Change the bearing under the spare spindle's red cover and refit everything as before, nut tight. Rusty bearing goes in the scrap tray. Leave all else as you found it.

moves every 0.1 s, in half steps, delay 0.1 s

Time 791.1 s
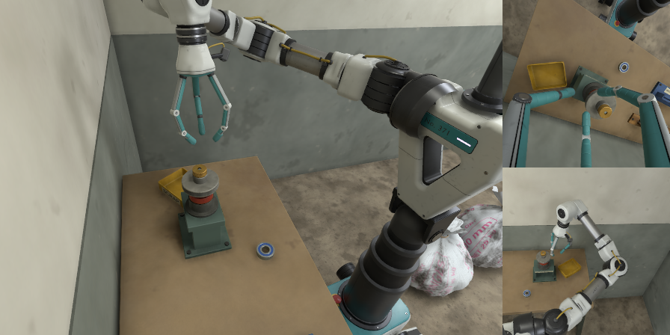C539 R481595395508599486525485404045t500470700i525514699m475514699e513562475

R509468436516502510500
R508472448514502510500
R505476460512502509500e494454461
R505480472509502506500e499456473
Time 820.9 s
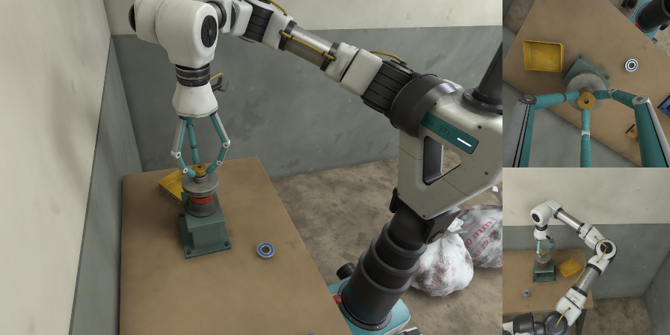C539 R481604378500600500551500414026t500480698i517510699m483509699e509544461

R504496499500352500500t500509497i488492495m515493495e497514503
R504496499500352500500t500510497i486491495m517492494
R504496499500352500500t500508498i489492496m515494495
R504496499500352500500
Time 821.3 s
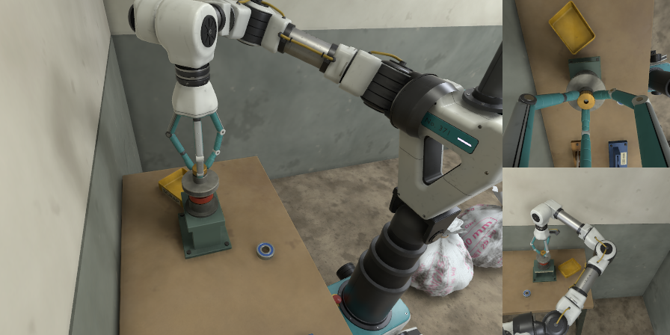C539 R481604378500600500598500480026t500480698i516510698m483508699e508547461

R502496499499352502500t500509498i488492496m516494495e498512501
R502496499499352502500i488493496m514494495
R502496499499352502500t500509497i487492495m515493495
R504496499500352500500i488492495m514494495
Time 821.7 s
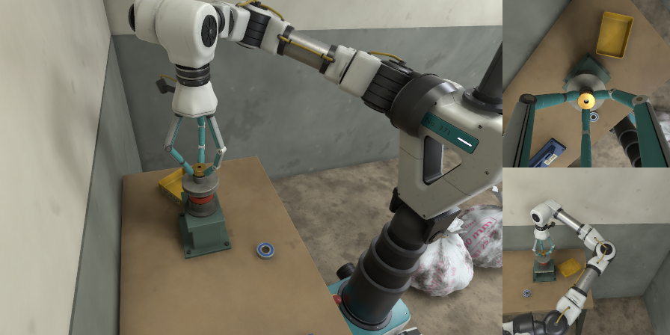C539 R481604378500600500581500559026t500481699i517510699m483509699e508548461

R502496499500352500500e499510504
R502496499500350500500t500508498
R502496499500350500500
R502496499500352500500t500509498i487491496m516493495
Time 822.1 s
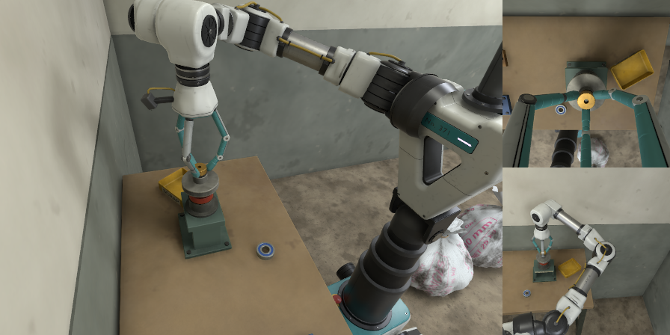C539 R481604378500600500510500599026t500481698i517510698m483509699e507550460

R502496499500352500500t500508498i488492496m514494495
R504496499500352500500e499508504
R504496499500352500500
R504496499500352500500
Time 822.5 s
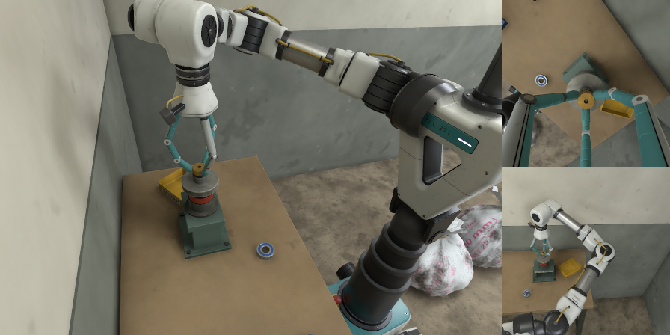C539 R481604378500600500433500574026t500480699i517510699m483509699e507552460

R504496499500352500500
R502496499500352500500t500510497i485492494m516492494
R502494499500352500500t500511496i482490493m518491493e498508499
R503492497500352500500t500513496i480489493m520489493
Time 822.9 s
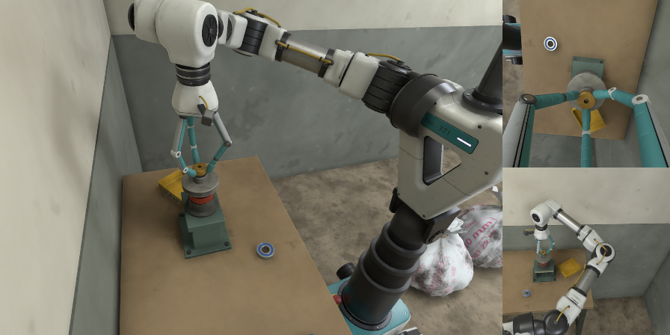C539 R481604378500600500400500501025t500481698i517509699m484509699e506554460

R504492499500352500500
R504494499500360500500
R504496499500398500500i481489492m520489492
R502496499500442500500
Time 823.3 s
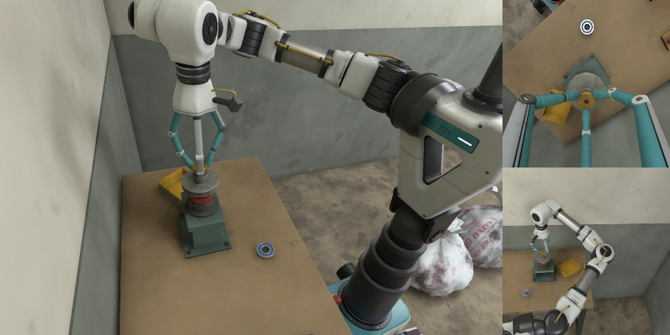C539 R481603378500600500431500428025t500481698i517509699m484509699e506555459

hold
Rt500507498i487493495m514493495
R504496499
hold
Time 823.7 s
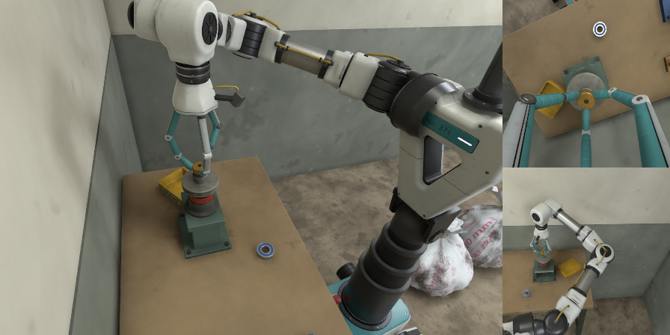C539 R481603378500600500444500417026t500480698i517510699m484509699e506555459

R504490499500502500500
R504478499500504500500
R508464508500508500500e506482508
R512452526500512500500
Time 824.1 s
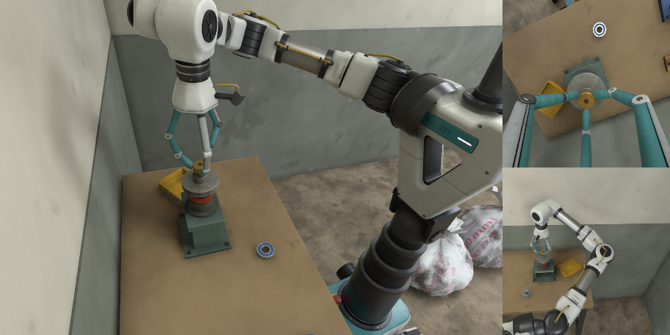C539 R481601378500600500443500418026t500480698i517509699m484509699e506555459

R522454556500516500500
R532468589500520500500t500508498i486493495m515492494
R540482612500522500500t500510497i483492494m517491493
R545492626500524500500t500512497i481490493m519490493
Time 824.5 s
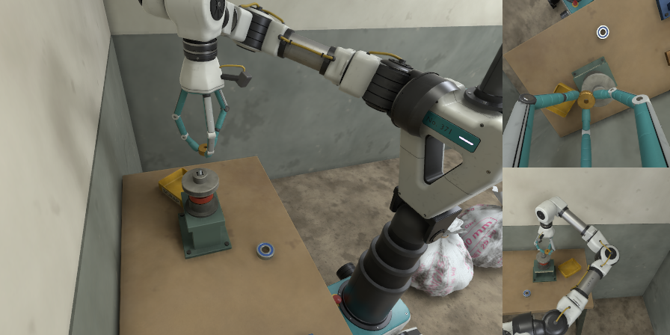C539 R484595387500600500436500424026t500480698i517509699m484509699e509552465

R547506626500524500500t500513496i480490492m520490492
R546524624502524499500
R542548613502524499500
R538572599502524499500
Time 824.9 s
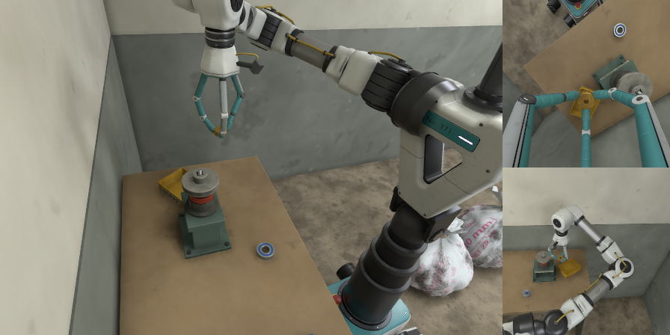C539 R491597408500600500426499433025t500481698i517509698m484509699e519556483

R530594581500526500500
R525610562500526500500
R519620546500526500500
R516626533500524500500
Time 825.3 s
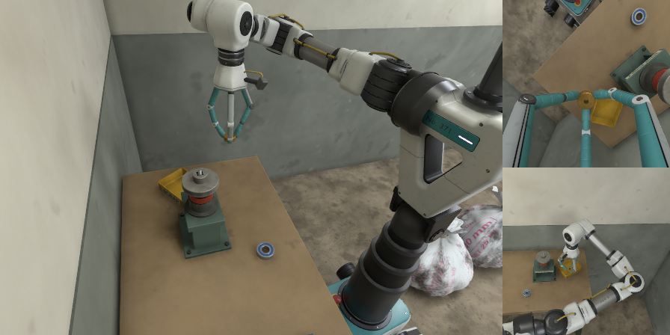C539 R496613422500600500417500445025t500481698i517510698m484509699e531564497

R510630523500524500500
R508632517500524500500
R506632510500524500500
R505630503500522500500
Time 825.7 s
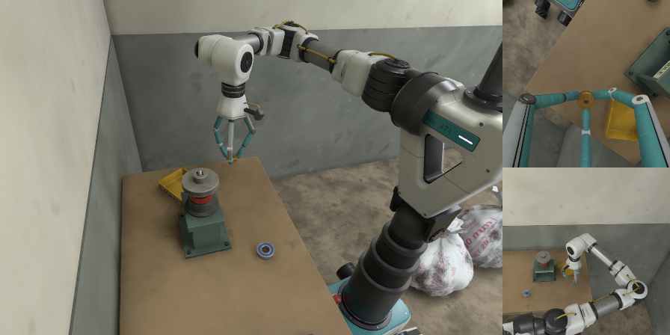C539 R497635426500600500410500457025t500481698i517510698m484509699e538569503

R504616501500518500500
R504592499
R502560499
R502530499
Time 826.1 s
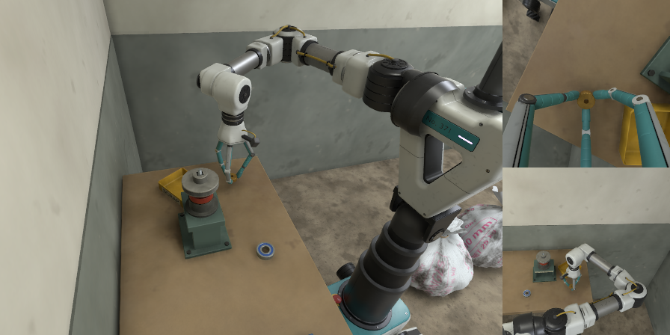C539 R497654426500600500406500465025t500481698i517510698m484509699e539572504

hold
hold
hold
Rt500512497m520489492
R502500499
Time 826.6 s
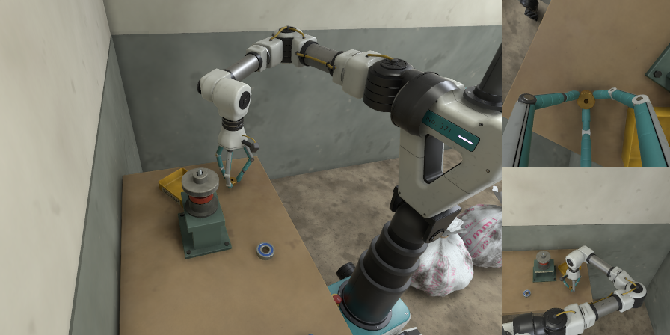C539 R497656426500600500406500465025t500481698i517510698m484509699e539573504

R502504499
R502506499
R502508499
R502508499
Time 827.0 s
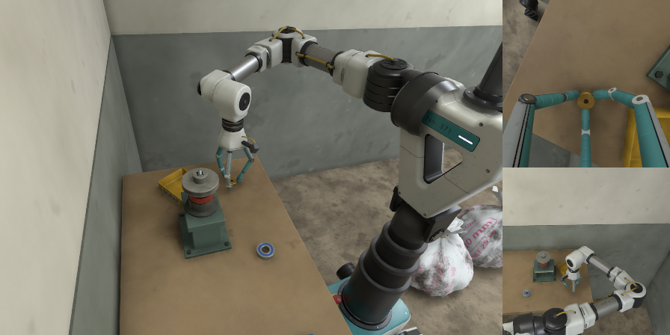C539 R497657426500600500406500465025t500480698i517509698m484508699e539573504

R502496499
R502496501
hold
hold
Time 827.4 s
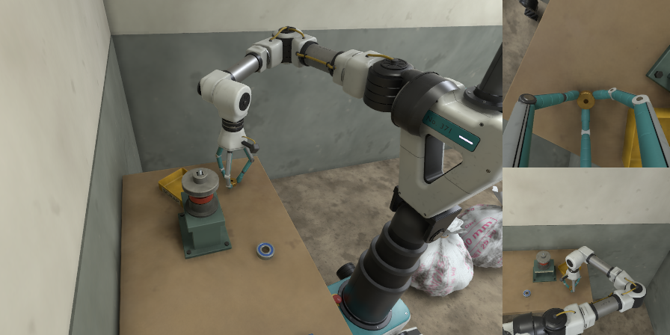C539 R497657426500600500406500465025t500480698i516509698m484508698e539573504

hold
Ri482489493m521491492
Rt500510497i484491494m518492493
R502498499500496500500t500504499i493496498m507496498
R502498499500494500500t500499500i500501500m499500500
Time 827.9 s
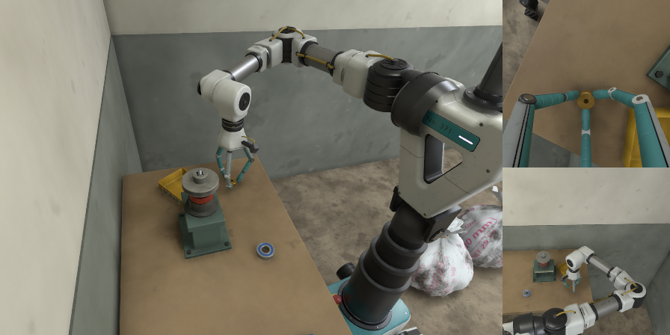C539 R497657427500600500406500465025t500480698i517509698m484509698e539573504

Rt500499500i500501500m499500500
R502498499500502500500t500498500i501501500m499501500
R502496499t500498500i501501500m498501500
R502492499t500496500i504502500m496502500
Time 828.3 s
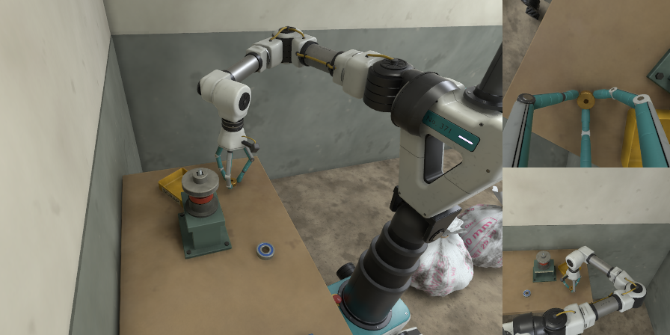C539 R497657426500600500407500463029t500478699i518510698m482509699e539573504

R502476499499502502500t500495500i505503500m494504500
R504454499t500498501i502502501m497502501
R504422499500502500500t500497501i503502501m497503501
R502392499500504500500
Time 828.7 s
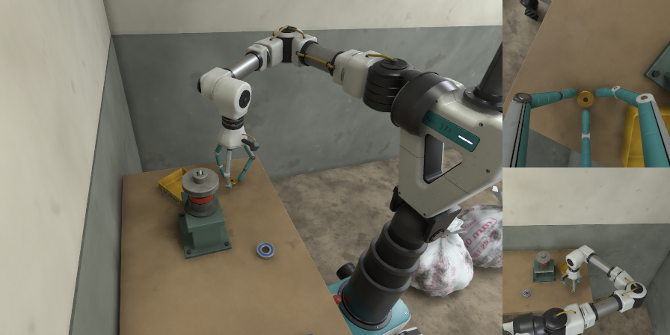C539 R497654426500600500406500465040t500473699i523513699m477513699e540572504

R502370494500506500500i502501500
R501360490500508500500m499501500
R500356485502510501500
R495358478502510499500
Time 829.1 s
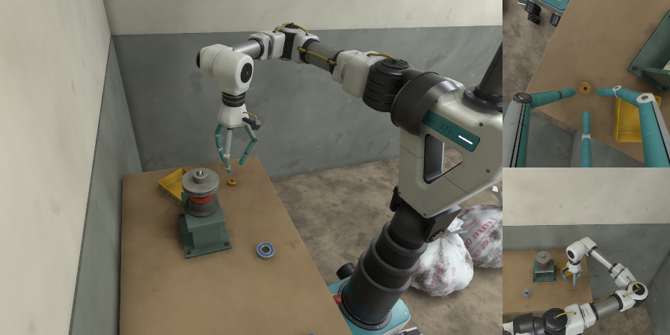C539 R497636426500600499405499468044t500471700i525514699m475514700e539570504

R492360467502510499500e452472464
R489364456501508498500
R484374438500508500500
R477386422500508500500
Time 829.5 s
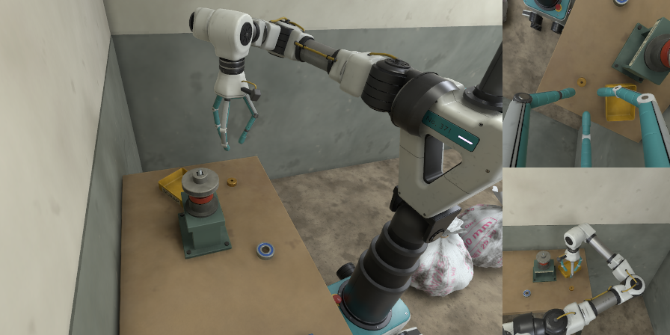C539 R496613422500600500404500473045t500471700i525514699m475515700e532566498

R471412399500510500500e422456411
R463438383502510501500
R462464372502510501500
R459484367499510502500
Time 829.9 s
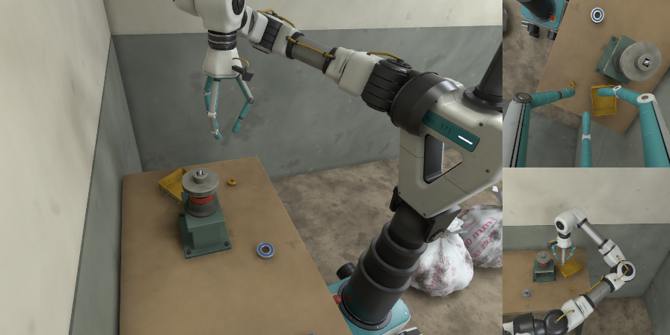C539 R491597407501600500402501478045t500471700i525514699m475515700e519559484

R460498369499508502500
R463510376499508502500
R472534404e475470438
R482562437
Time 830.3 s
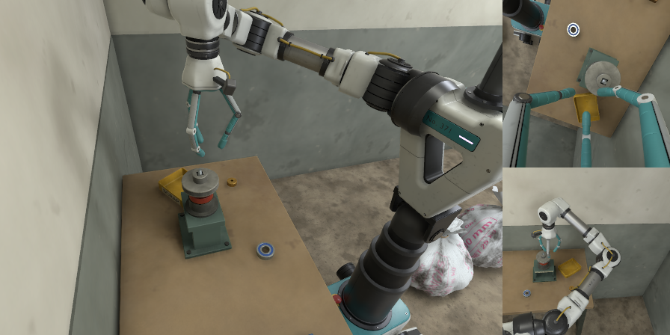C539 R484596386500600501401501483045t500471700i525514699m475515700e508555464

R493568471
R500562492t500502500i499499500m502499500
R501542496t500508500i494496500m507496500
R502522499t500507500i494497500m506497500
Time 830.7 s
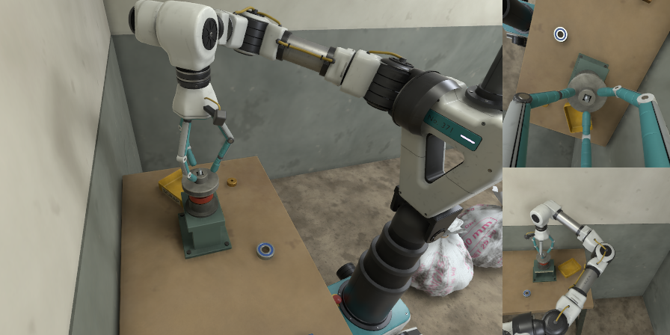C539 R481606378500600501401500484044t500472700i525514699m475515700e506554460

Rt500505498i493496498m507496498
Rt500512496i485492495m515491495
Rt500518494i478487492m523486491
Rt500519495i477487492m523486491
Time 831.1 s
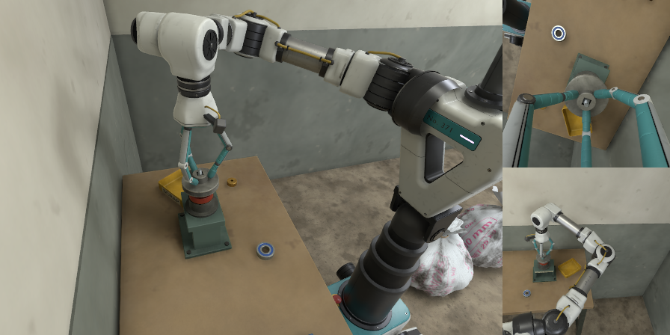C539 R481609378500600500401500484028t500480698i518510698m482510699e506555461

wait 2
R502484499i477486491m523486491
R502468499t500517494
R502440499
R505414497
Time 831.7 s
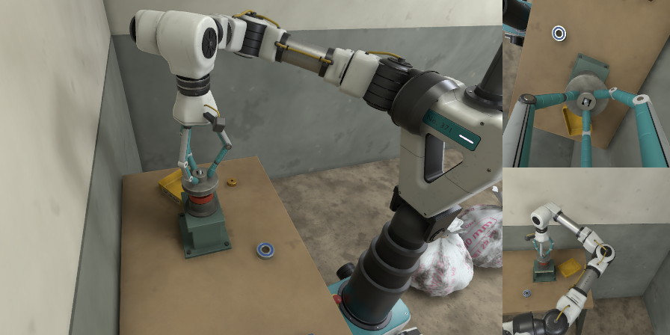C539 R481608378500600500401500484027t500480698i518510699m483510699e506555460

R511402489e507444488
R519402474e507434475
R538426444e499444456
R558452414e490460435
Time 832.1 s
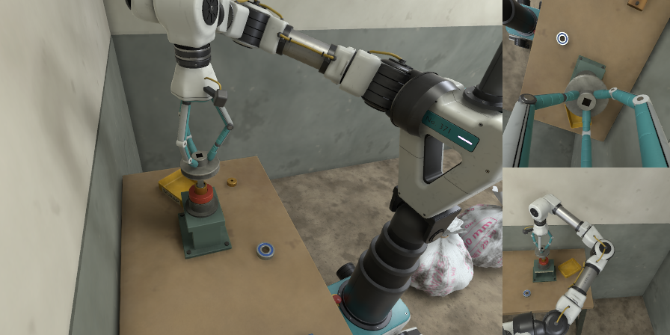C539 R482594376500600500401500484027t500481698i518510699m483511699e507547458

R573484391e484476421
R578506380
R576534386
R570560394
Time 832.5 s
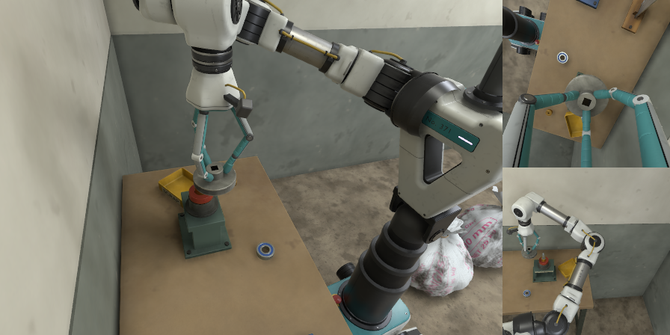C539 R493591359500600501401500484027t500481698i518510699m483511699e505541445

R558590414
R547608432
R536624450e484556469
R528630464e485560477
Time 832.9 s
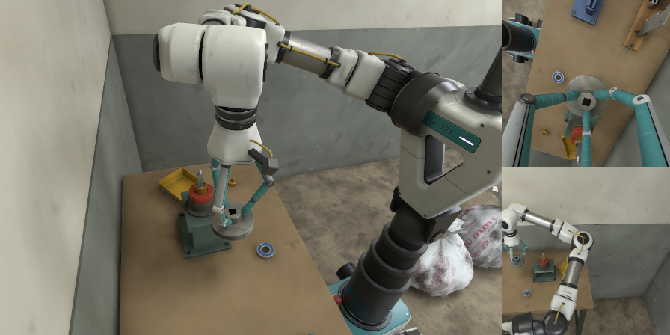C539 R502607345500600501401500484027t500481698i518510699m483511699e502546433

R519636474e487562486
R515636483e488576493
R511638490
R507634496
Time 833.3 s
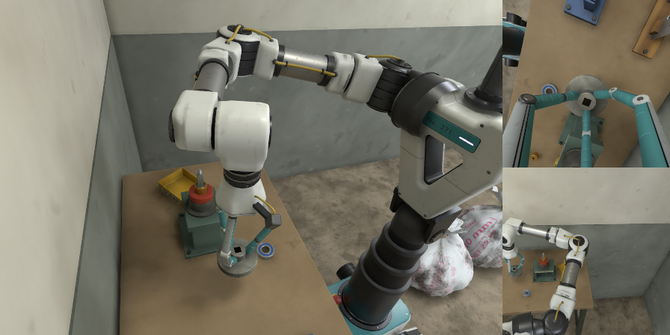C539 R505630340500600501401500484027t500481698i518510699m483511699e499556429

R505616497
R504590499
R504558499
R504534499
